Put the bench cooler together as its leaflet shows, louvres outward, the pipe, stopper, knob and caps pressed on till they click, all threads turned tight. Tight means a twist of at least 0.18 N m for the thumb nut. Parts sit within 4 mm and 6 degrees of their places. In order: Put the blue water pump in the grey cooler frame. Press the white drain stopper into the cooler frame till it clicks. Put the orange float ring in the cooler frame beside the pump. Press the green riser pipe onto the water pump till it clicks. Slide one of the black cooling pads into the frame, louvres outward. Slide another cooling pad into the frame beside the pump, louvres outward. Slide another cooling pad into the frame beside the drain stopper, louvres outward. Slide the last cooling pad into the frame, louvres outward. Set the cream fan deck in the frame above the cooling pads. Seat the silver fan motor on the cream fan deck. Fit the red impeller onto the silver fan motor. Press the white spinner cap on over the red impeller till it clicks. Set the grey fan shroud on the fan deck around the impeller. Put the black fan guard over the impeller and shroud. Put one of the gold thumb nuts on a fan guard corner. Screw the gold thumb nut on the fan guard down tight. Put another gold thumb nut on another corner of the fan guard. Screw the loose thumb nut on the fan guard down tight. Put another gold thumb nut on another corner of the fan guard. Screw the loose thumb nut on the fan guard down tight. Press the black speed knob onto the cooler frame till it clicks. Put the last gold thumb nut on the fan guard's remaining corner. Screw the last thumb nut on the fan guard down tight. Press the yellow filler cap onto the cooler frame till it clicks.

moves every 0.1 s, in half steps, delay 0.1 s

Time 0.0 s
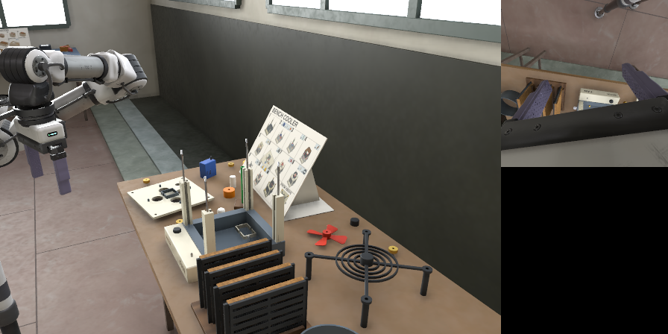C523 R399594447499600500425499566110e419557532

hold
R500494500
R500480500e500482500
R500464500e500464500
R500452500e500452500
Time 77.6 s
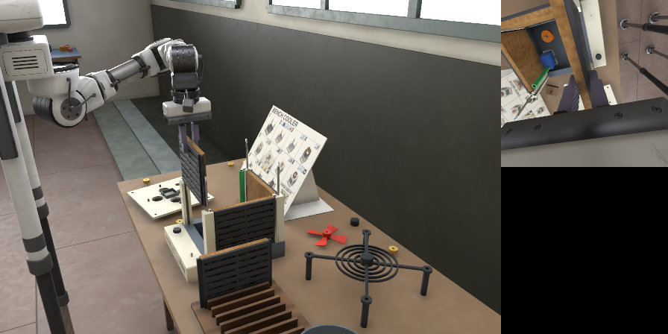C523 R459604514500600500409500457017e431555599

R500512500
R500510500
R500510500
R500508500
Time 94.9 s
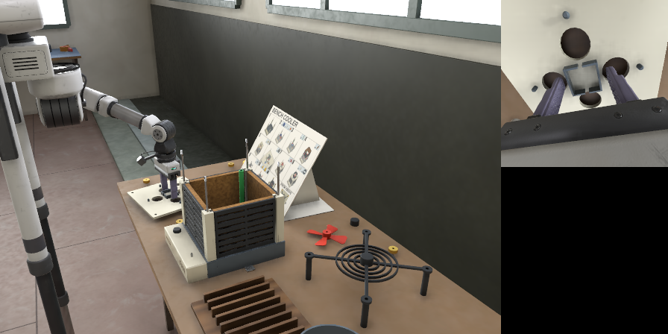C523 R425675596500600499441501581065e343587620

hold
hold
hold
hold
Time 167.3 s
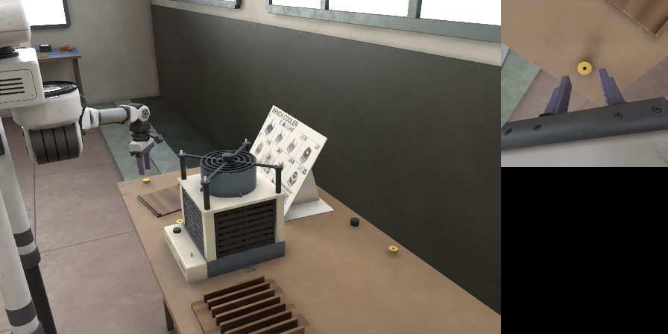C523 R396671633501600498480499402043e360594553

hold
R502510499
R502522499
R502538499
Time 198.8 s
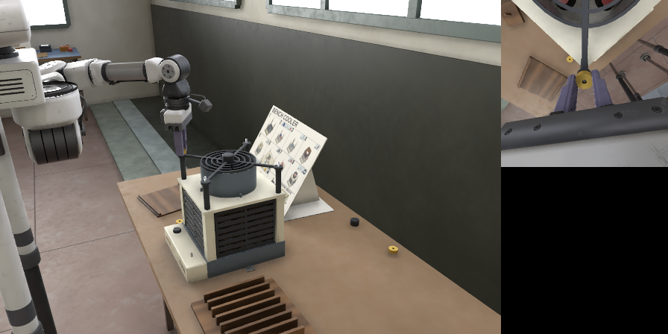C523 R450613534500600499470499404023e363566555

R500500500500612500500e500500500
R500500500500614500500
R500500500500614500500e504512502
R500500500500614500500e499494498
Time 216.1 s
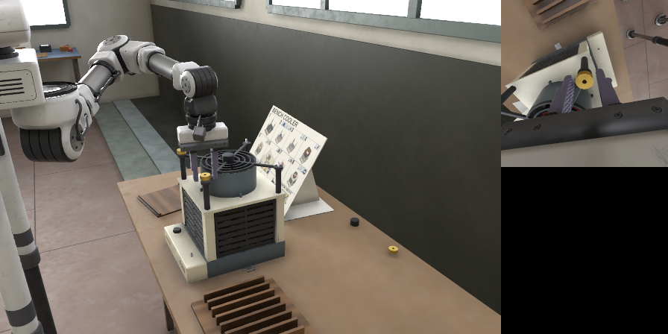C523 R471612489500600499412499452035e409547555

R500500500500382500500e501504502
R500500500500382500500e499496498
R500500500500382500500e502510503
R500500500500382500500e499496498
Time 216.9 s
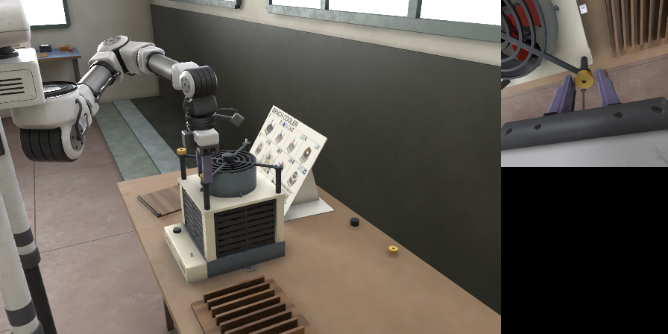C523 R471612489500600499557500418035e409547555

R499500498500382500500e500500500
R500500500500382500500e499494498
R500500500500388500479
R501500502500424500500
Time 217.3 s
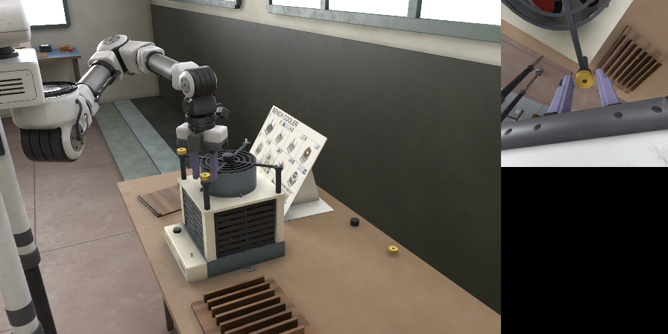C523 R470612489500600499599500487035e408545554

R500500500500472500500
R500500500500538500500
R500500500500588500500e511544514
R500500500500614500500
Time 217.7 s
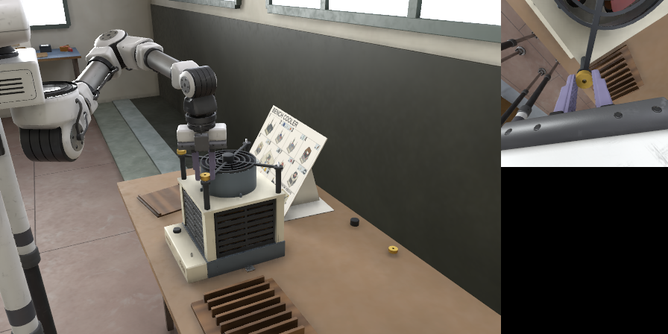C523 R470612489500600499600500491023e409547555

R500500500500618500500
R500500500500618500500
R500500500500618500500e513548510
R500500500500620500500
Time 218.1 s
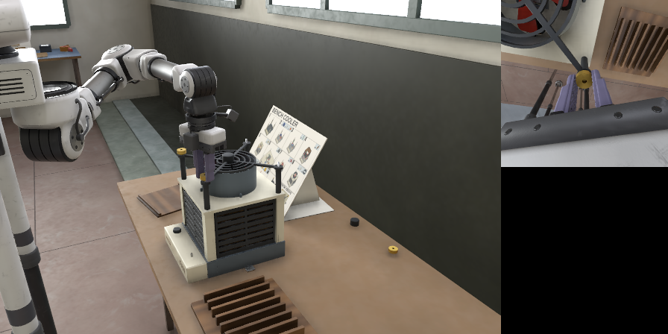C523 R470612489500600499561500420023e411557557

R500500500500620500500
R500500500500618500500
R500500500500618500500
R500500500500618500500e504508499
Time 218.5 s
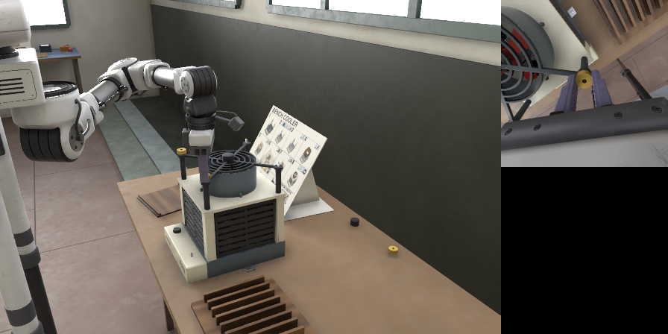C523 R470612489500600499481499402023e414566558

R502500499500620500500
R502500499500620500500e504512502
R502500499500618500500e500496500
R500500500500618500500
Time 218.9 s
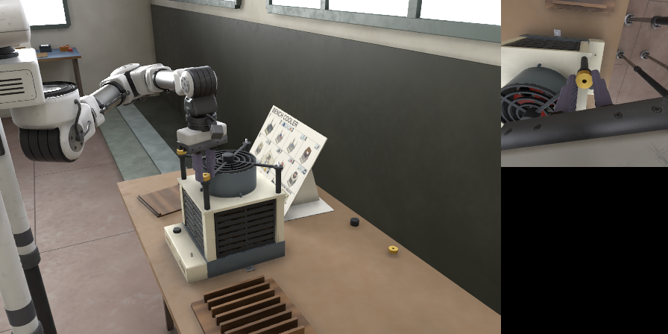C523 R470612489499600499414499449023e414566558

R500500500500618500500e498494501
R500500500500620500500e497492500
R500500500500620500500
R500500500500618500500e500502500
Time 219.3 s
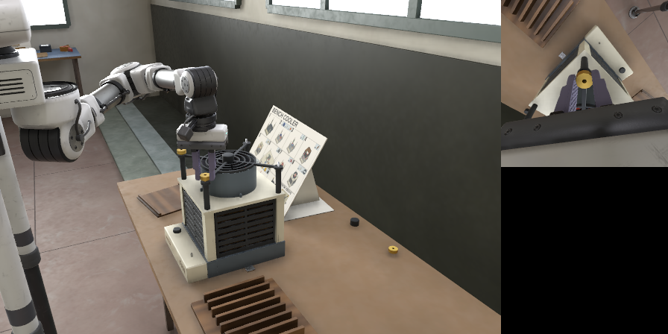C523 R471612489500600500405500530023e414566558

R500500500500618500500e498498501
R500500500500618500500e500502500
R500500500500620500500e498494501
R500500500500620500500
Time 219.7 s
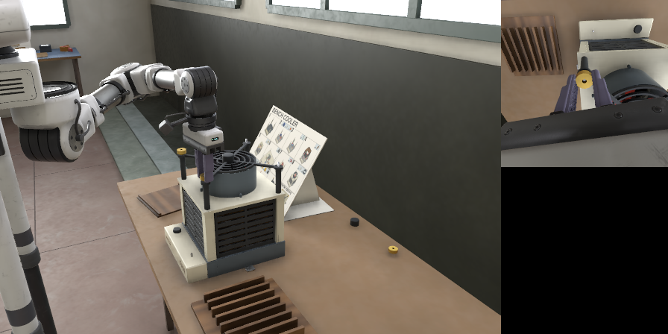C523 R471612489500600500459500591023e414566558

R500500500500618500500
R500500500500618500500
R500500500500612500512
R500500500500576500500
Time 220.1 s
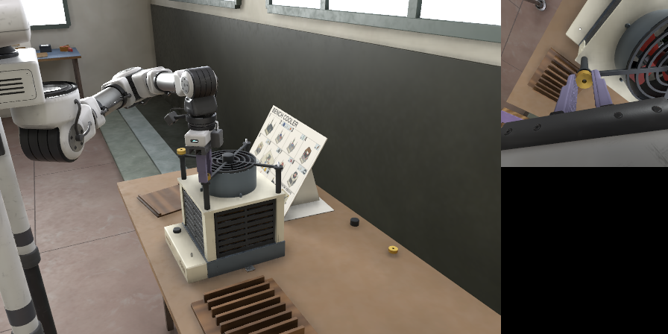C523 R471612489500600500540500592023e416572558

R500500500500536500500
hold
hold
hold
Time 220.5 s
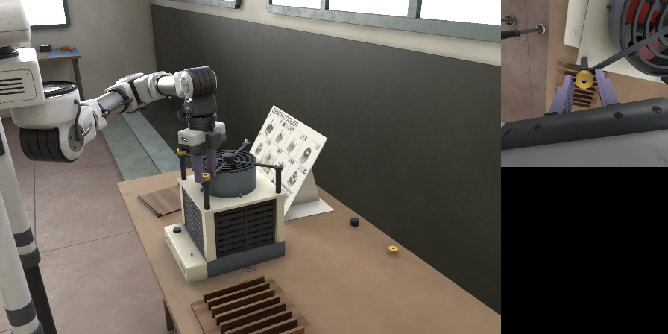C523 R471612489500600500562500579035e416573558

hold
hold
R500500500500454500500
R500500500500406500500
R500500500500382500500e487456500
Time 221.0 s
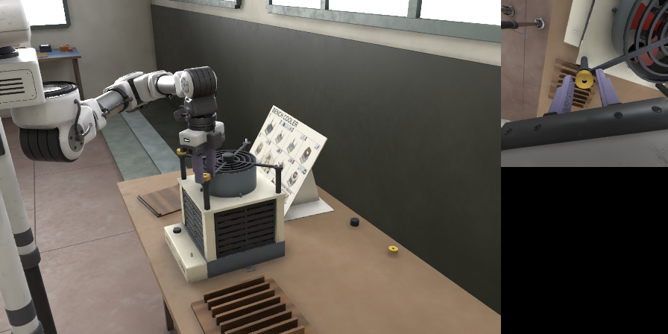C523 R471612489500600500535500594035e415571558

R500500500500382500500
R500498500500382500500
R500500500498382501500
R500500500499380498500
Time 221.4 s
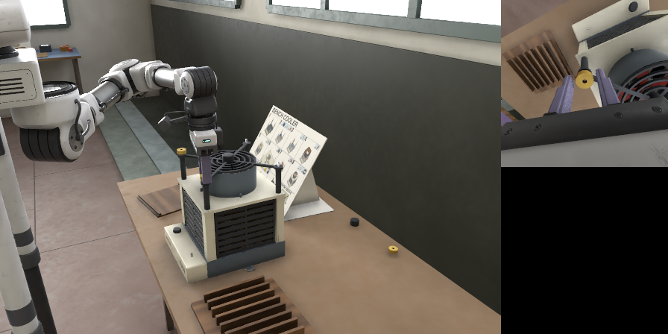C523 R471612489499600500453500589035e413562558

R500500500500380500500
R498500501500382500500
R500500500500382500500
R500498500499382498500
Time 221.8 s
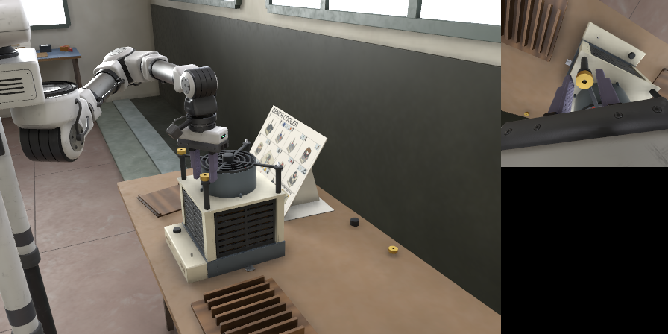C523 R470612489499600500403499524035e411553556

R500498500499382498500
R500500500500382500500e492474493
R500500500500382500500e496484495
R500500500500382500500e501504502
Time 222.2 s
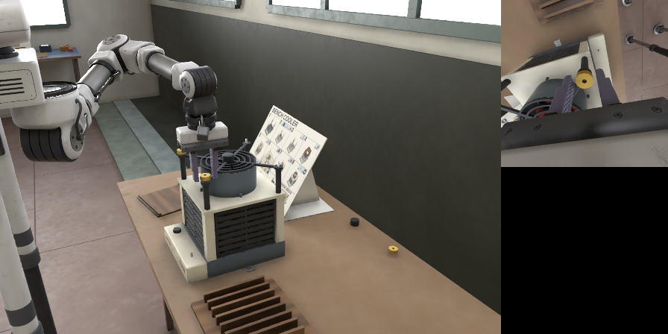C523 R471612489500600500417499444035e409547555

R500500500500380500500e498498501
R500500500500380500500e502508503
R500500500500382500500e497496500
R500500500500382500500e500506503
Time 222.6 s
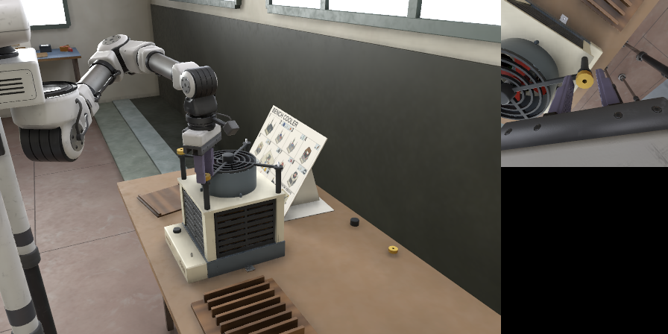C523 R470612489499600499487499401035e409547555

R500500500500382500500e500498500
R500500500500382500500e500498500
R500500500500380500500e499496498
R499500498500380500500e500502500
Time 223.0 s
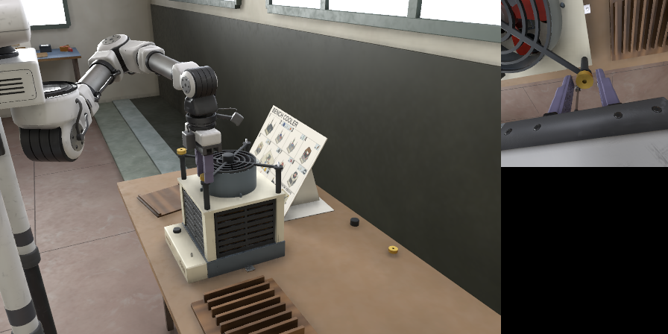C523 R470612489499600499565500424035e409547555

R499500498500382500500e500502500
R500502500500382500500e498490497
R500502500500388500479e501502502
R500500500500424500500
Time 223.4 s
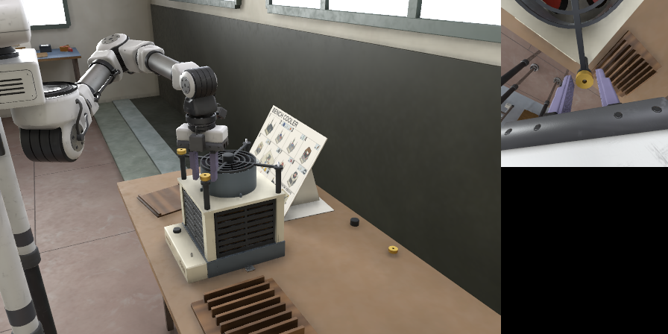C523 R470612489500600499600500497035e409546555

R500500500500474500500
R500500500500538500500e507520505
R500500500500588500500
R500500500500614500500
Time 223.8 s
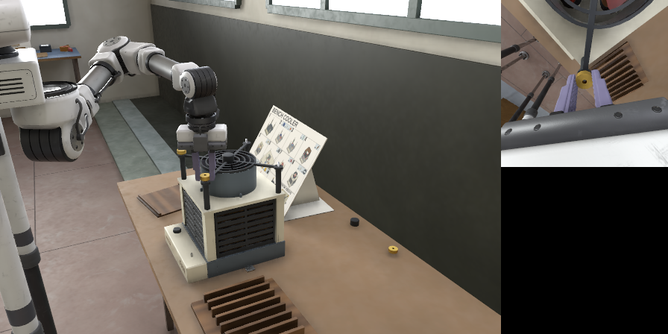C523 R470612489500600499598500482023e410551556

R500500500500620500500e514550512
R500500500500618500500
R500500500500618500500
R500500500500618500500
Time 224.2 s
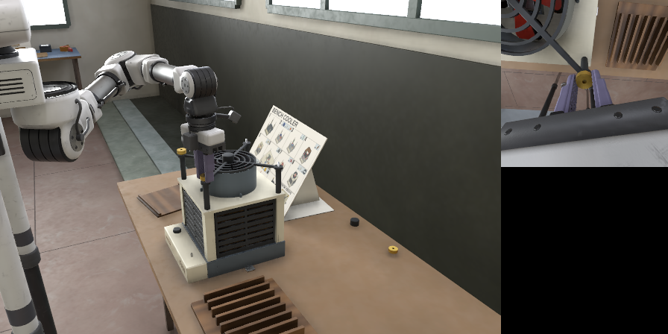C523 R470612489500600499552500414023e412560558

R500500500500620500500e514546504
R500500500500620500500
R500500500500618500500e503506500
R500500500500618500500
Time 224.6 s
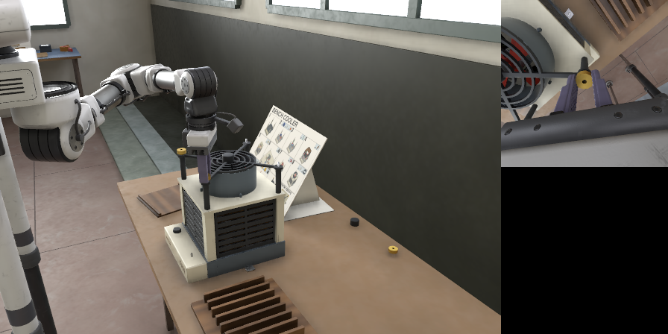C523 R470612489500600499470499404023e414566558

R500500500500618500500e500500500
R500500500500620500500e498496501
R500500500500620500500
R500500500500618500500e497492500
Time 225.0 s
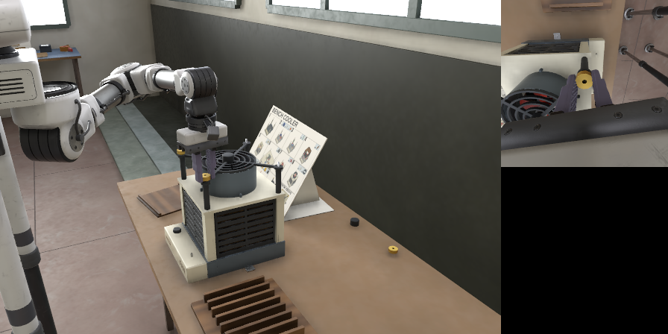C523 R471612489500600500409499459023e414567558

R500498500500618500500e498494501
R500500500500618500500
R500500500500620500500e500500500
R500500500500620500500e498494501
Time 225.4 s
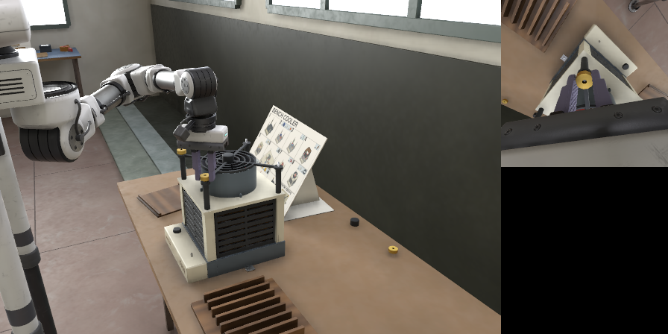C523 R471612489500600500408500540023e414567558

R500500500500618500500e498500501
R500500500500618500500e497494500
R500500500500618500500
R500500500500618500500e501504502
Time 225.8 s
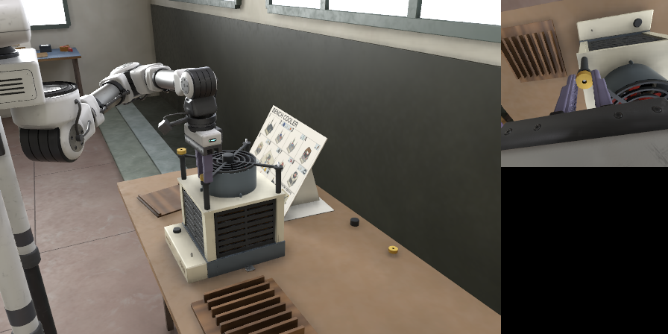C523 R471612489500600500468500595023e414566558

R500500500500620500500e500496500
R500500500500620500500
R500500500500612500512
R500500500500576500500
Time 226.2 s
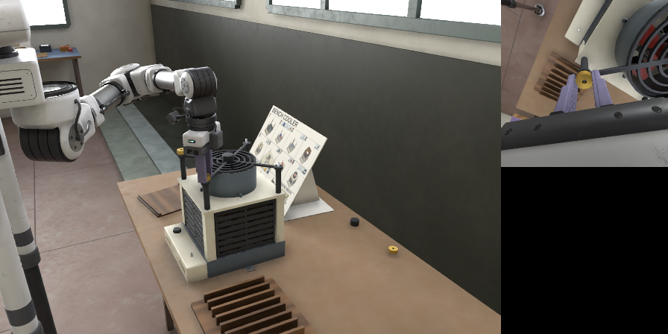C523 R471612489500600499549501587023e414569558

R500500500500534500500
R500500500500510500500
hold
hold
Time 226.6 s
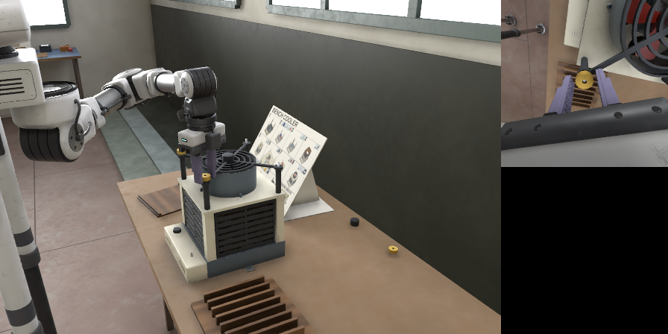C523 R471612489500600499562501578035e415570558

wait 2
R500500500500452500500
R500500500500406500500
R500500500500382500500
R500500500500382500500
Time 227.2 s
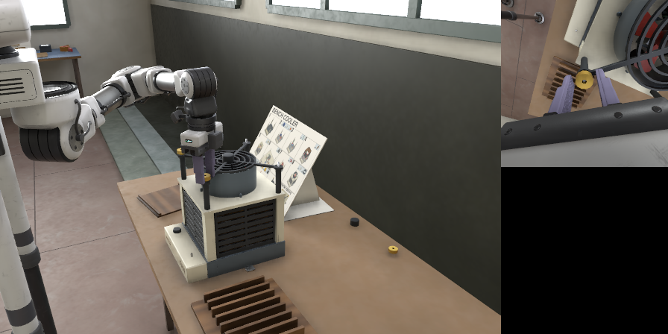C523 R471612489500600500525500597035e414565558

R500500500500382500500e486452496
R500498500500382500500
R500498500500380500500
R500500500497380500500
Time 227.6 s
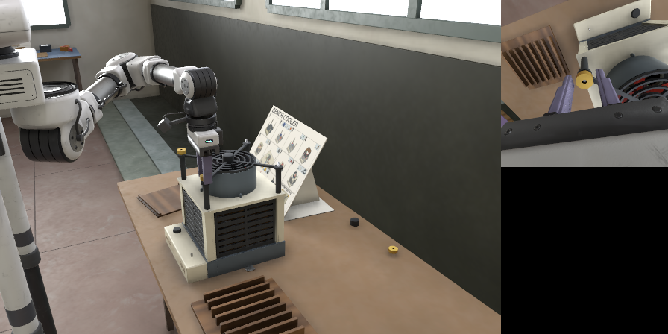C523 R471612489500600500444500583035e411556557

R500500500499382498500
R500500500500382500500
R500500500500382500500e493466491
R500500500500382500500e496488498
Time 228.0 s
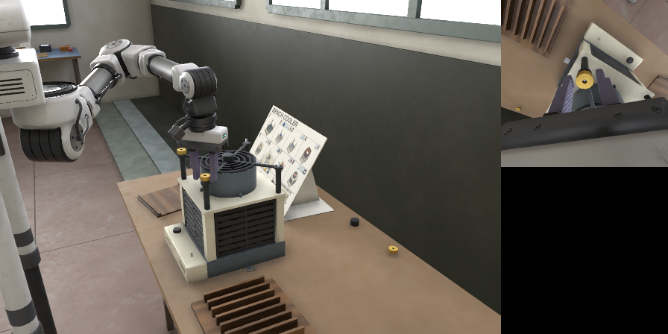C523 R470612489499600500401499514035e409547555

R500500500500382500500e500502503
R500500500500382500500e500504503
R500500500500382500500e496492498
R500500500500380500500e498500501
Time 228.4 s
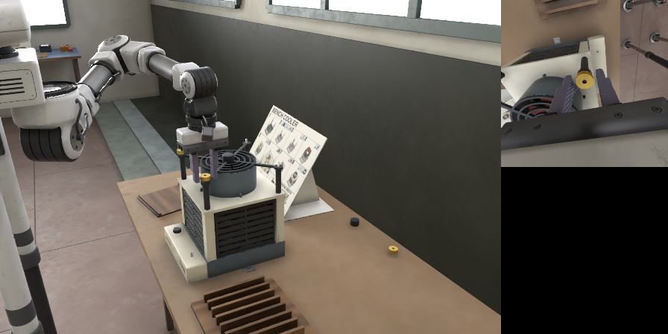C523 R470612489499600500424499436035e409547555

R500500500500380500500e497496500
R500500500500382500500e501506502
R500500500500382500500e500498500
R499500498500382500500e502508503
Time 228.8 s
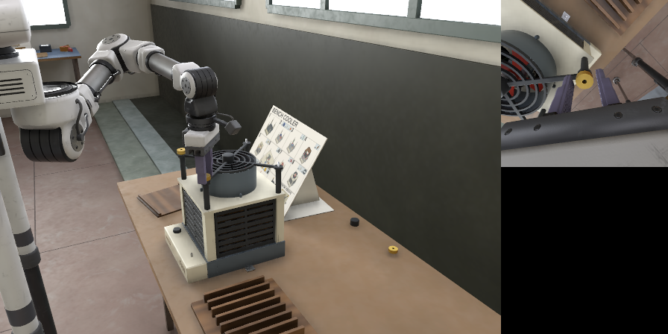C523 R470612489499600499497499400035e409547555

R499500498500382500500
R500500500500382500500e500502500
R500500500500380500500e499496498
R500502500500380500500e502512503
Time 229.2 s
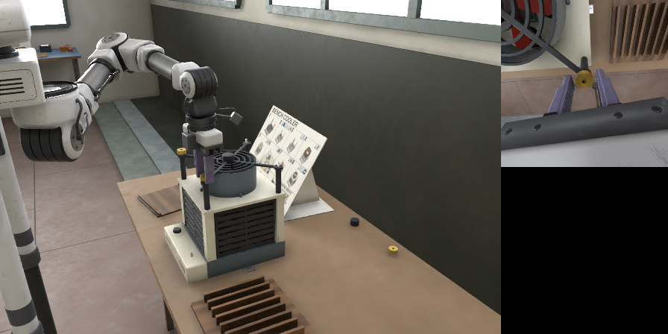C523 R470612489499600499573500431035e409547555

R500500500501382502500e502496499
R500500500500390500479
R500500500500424500500
R500500500500472500500
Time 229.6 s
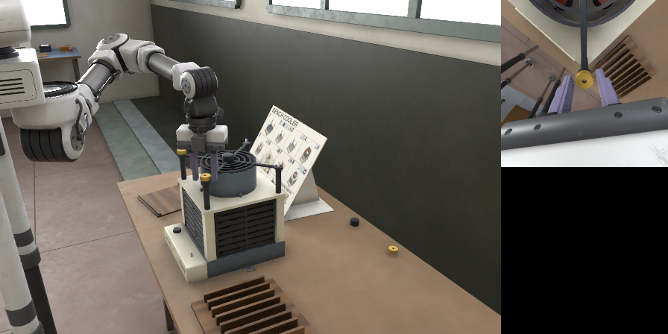C523 R470612489499600499600501504033e408544554

R500500500500536500500
R500500500500588500500e511542514
R500500500500614500500
R500500500500620500500
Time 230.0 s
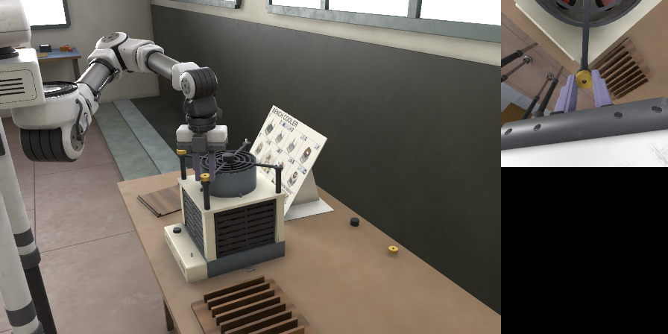C523 R470612489499600499596500472023e410550556

R500500500500620500500
R500500500500618500500e513548510
R500500500500618500500
R500500500500618500500
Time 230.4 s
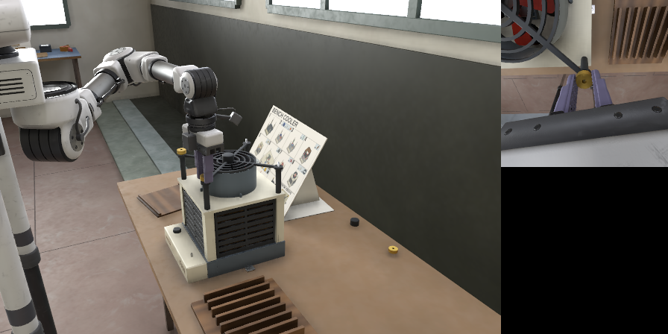C523 R470612489499600499543500409023e412559558

R500500500500620500500
R502500499500620500500
R502500499500618500500e507524502
R502500499499618498500e500506500
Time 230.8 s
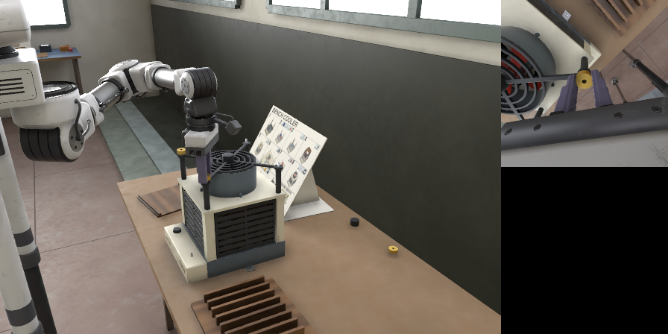C523 R470612489499600500460499408023e414566558

R502500499500618500500
R502500499500620500500e501502502
R502500499500620500500e498498501
R500500497500618500500
